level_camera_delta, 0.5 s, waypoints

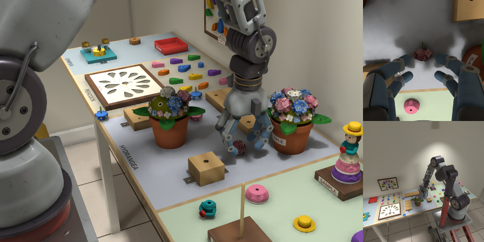R 122 544 870, -3 100 6, 94 1 35, 42, tips 18 -29 147, 18 29 147, -18 29 147, -18 -29 147. Base. Camera 585, -2 48 87, 100 4 0

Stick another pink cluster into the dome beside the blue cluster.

R500522501499499499499t500500500i500500500m500500500r500500500 B500500500
